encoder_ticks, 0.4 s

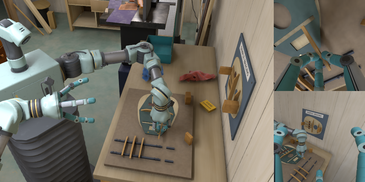R joints 82 27 -48 139 -150 72 -37, 408 70 461, 46 88 -7, 82 -46 -33, 142, tips 0 -82 147, 71 41 147, -71 41 147. L joints 90 68 -98 104 -123 98 39, 453 409 76, 3 0 -100, 85 53 3, 3, tips 0 14 147, 6 -5 146, -6 -5 146. Torso joints 392. Base. Camera 962 -255 1033, -54 54 -65, 71 71 0
2984,2358,1499,3633,337,2872,1622,142,0,-82,147,71,41,147,-71,41,147,3071,2825,936,3237,648,3158,2487,3,0,14,147,6,-5,146,-6,-5,146,392,0,0,2048

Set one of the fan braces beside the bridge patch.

2984,2359,1499,3632,338,2870,1622,142,0,-82,147,71,41,147,-71,41,147,3078,3019,930,3271,637,3141,2300,0,0,4,143,-3,2,140,4,2,140,392,0,0,2048
